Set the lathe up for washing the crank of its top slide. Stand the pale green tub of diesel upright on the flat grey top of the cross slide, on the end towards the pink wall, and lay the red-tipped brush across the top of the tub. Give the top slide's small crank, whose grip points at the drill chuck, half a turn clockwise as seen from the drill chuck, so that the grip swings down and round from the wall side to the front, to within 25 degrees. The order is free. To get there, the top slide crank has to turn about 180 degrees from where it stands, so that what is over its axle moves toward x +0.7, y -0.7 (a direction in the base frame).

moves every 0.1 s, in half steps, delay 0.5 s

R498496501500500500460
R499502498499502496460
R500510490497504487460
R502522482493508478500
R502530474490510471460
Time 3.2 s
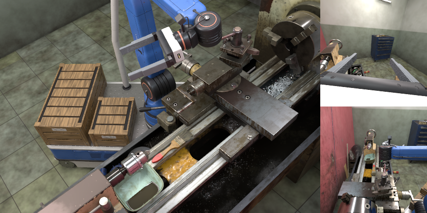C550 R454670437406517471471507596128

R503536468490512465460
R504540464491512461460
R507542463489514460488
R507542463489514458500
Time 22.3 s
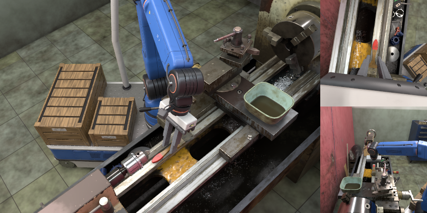C550 R483741401476595480435500576029

hold
hold
hold
hold
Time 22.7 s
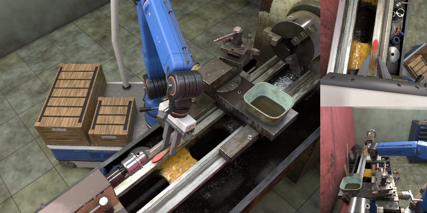C550 R483742401476595479435500576029

hold
R500482502500496498500
R502462500502488499500
R514442495500482500500
R527434490500476500500
R538432486500474500500
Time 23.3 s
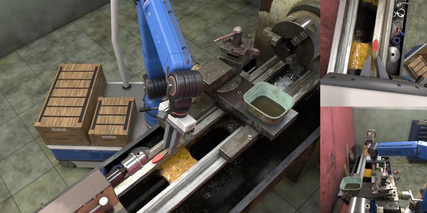C550 R483742401476595479435500576018

R541438485500476500500
R534452487500482500500
R522468493500488498500
R509482496499494498500
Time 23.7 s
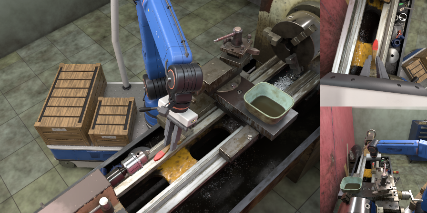C550 R487732399479595477426500567018

hold
hold
hold
R516482512500492500500
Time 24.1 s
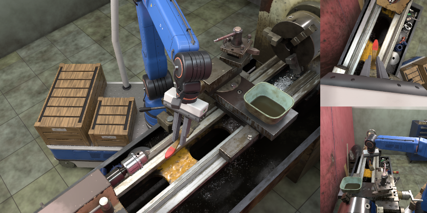C550 R494722396482595475417500556018

R534466522500482500500
R550450532500472500500
R563440539500466500500
R572438542500464498500
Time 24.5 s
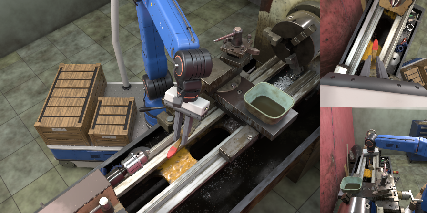C550 R494721396483595474417500555018

R577444541500462498500
R582456538502462499500
R584462536502462499500
R589472533500460498500
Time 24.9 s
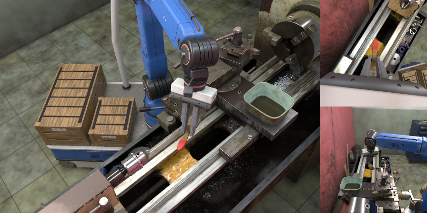C550 R505712402487595471408500539018

R596480531500460498500
R600490529500462498500
R603496526500462498500
R603498526500462498500
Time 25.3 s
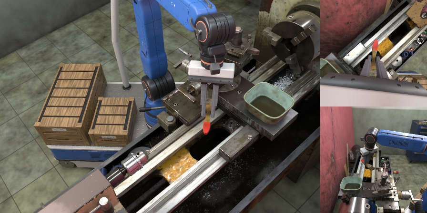C550 R522703410496595469401499511018

R603500526500462498500
R601502526500462498500
R595508524502464499500
R572522519502472499500
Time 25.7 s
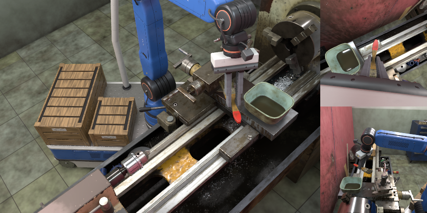C550 R544700417504595469402499482018

R544532512500484498500
R519532506501492496500
R505526503
R498512501
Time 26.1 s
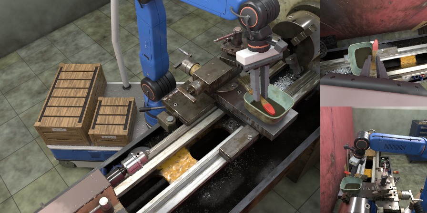C550 R566702422512595472410499456018

hold
R498500501
hold
R498500501500500500526
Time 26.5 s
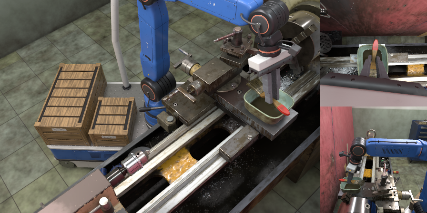C550 R572709423516595474414500449018

hold
hold
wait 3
R500492502
R497474505
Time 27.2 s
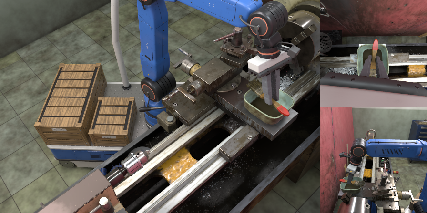C550 R572709424516595474414500449029

R491452510500500500540
R480428516500500500540
R473412518498500500540
R465406517498500500540
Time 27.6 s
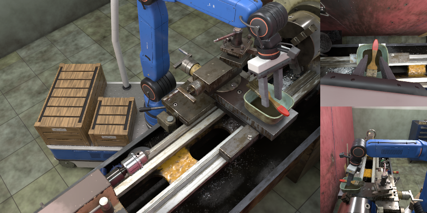C550 R572709423516595474414500449044

R461410516500500500540
R466428513502500500540
R475446511500500502540
R486470507500500502529
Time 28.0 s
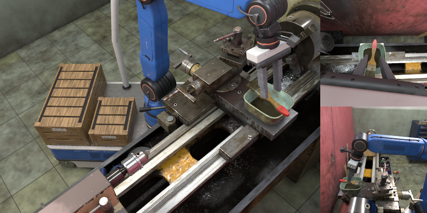C550 R569696426516595474414500449044

hold
hold
hold
hold
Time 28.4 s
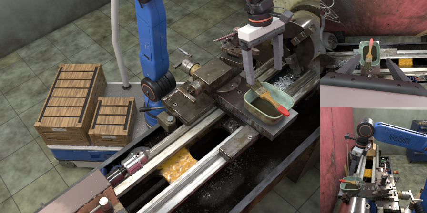C550 R562681428516595474414500449125

hold
hold
hold
hold
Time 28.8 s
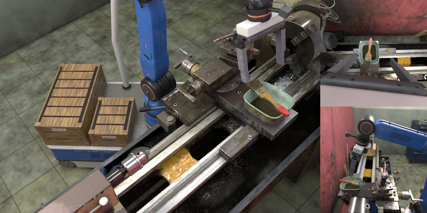C550 R561680429515595474414500449128

hold
hold
hold
hold
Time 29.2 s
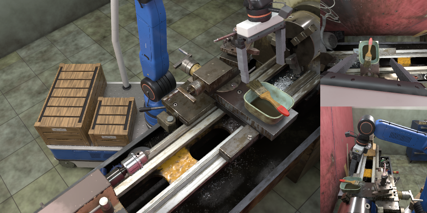C550 R561680429515595474414500449128

hold
hold
hold
hold
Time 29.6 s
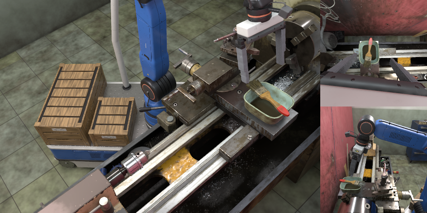C550 R561680429515595474414500449128

done
